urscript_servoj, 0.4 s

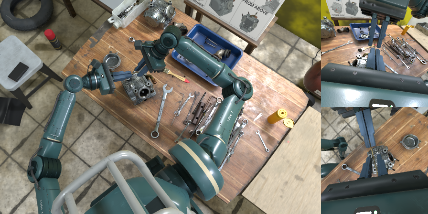R joints 54 67 -38 99 107 -85 133, 466 -294 213, 16 57 -81, 97 -26 1, 15. L joints 70 -7 -65 54 116 -58 116, 477 -248 219, -24 -90 -35, -97 26 -1, 1. Torso joints 254. Base. Camera 72 -86 1098, 24 -20 -95, -60 -80 2
servoj([0.9434, 1.1755, -0.6699, 1.7324, 1.8599, -1.4794, 2.3131]) # right
rq_move(220) # right
servoj([1.2247, -0.1265, -1.1267, 0.9477, 2.0229, -1.0142, 2.0163]) # left
rq_move(252) # left
set_torso([0.254])
set_base([0.000, 0.000, 0.0000])

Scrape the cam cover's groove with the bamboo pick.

servoj([0.5129, 1.2264, -0.4586, 1.6224, 2.4217, -1.1788, 1.8279]) # right
servoj([1.2247, -0.1272, -1.1264, 0.9460, 2.0232, -1.0147, 2.0152]) # left
rq_move(255) # left
set_base([0.000, 0.000, 0.0003])
